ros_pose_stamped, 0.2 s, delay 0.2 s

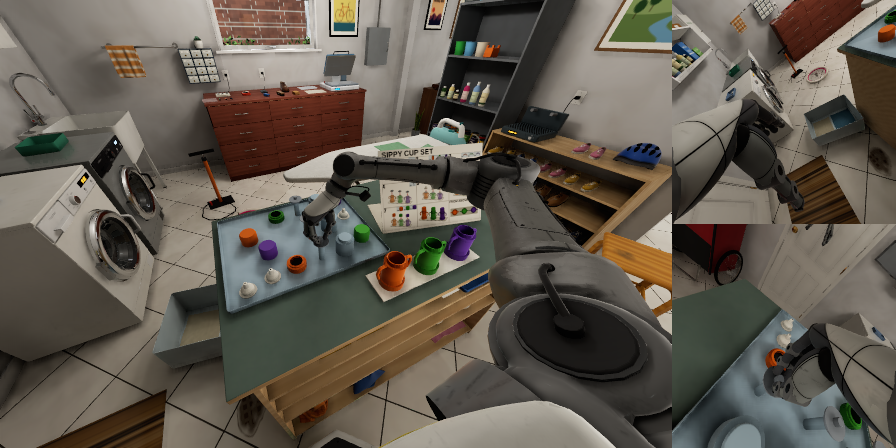R 597 -222 99, 0 0 -100, -4 100 0, 8, tips 16 34 134, 26 59 135, 7 58 135, -11 44 71. L 424 525 250, 0 0 -100, -100 0 0, 104, tips 9 10 133, 25 -112 135, 6 -113 135, -11 -113 131. Base. Head -27 40. Camera 128 -37 578, 68 -35 -64, -45 -89 0
right_pose: {position: {x: 0.5974, y: -0.2225, z: 0.0986}, orientation: {x: -0.018, y: 1.000, z: 0.001, w: 0.000}}
right_gripper: {position: 0.0080}
right_thumb: {thumb_x: 0.0159, thumb_y: 0.0343, thumb_z: 0.1339}
right_index: {index_x: 0.0259, index_y: 0.0588, index_z: 0.1352}
right_middle: {middle_x: 0.0070, middle_y: 0.0582, middle_z: 0.1354}
right_ring: {ring_x: -0.0108, ring_y: 0.0435, ring_z: 0.0714}
left_pose: {position: {x: 0.4244, y: 0.5251, z: 0.2502}, orientation: {x: 0.708, y: -0.707, z: -0.001, w: 0.001}}
left_gripper: {position: 0.1037}
left_thumb: {thumb_x: 0.0088, thumb_y: 0.0099, thumb_z: 0.1331}
left_index: {index_x: 0.0249, index_y: -0.1125, index_z: 0.1348}
left_middle: {middle_x: 0.0065, middle_y: -0.1126, middle_z: 0.1353}
left_ring: {ring_x: -0.0114, ring_y: -0.1133, ring_z: 0.1313}
base: {forward: 0.0000, left: 0.0000, turn_left: 0.000}
head: {pan: -0.472, tilt: 0.699}

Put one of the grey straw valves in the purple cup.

right_pose: {position: {x: 0.5970, y: -0.2233, z: 0.0948}, orientation: {x: -0.019, y: 1.000, z: 0.000, w: -0.001}}
right_gripper: {position: 0.0000}
right_thumb: {thumb_x: 0.0168, thumb_y: 0.0485, thumb_z: 0.1301}
right_index: {index_x: 0.0241, index_y: 0.0536, index_z: 0.1335}
right_middle: {middle_x: 0.0061, middle_y: 0.0513, middle_z: 0.1322}
right_ring: {ring_x: -0.0108, ring_y: 0.0435, ring_z: 0.0684}
left_pose: {position: {x: 0.4247, y: 0.5248, z: 0.2503}, orientation: {x: 0.708, y: -0.707, z: -0.001, w: 0.001}}
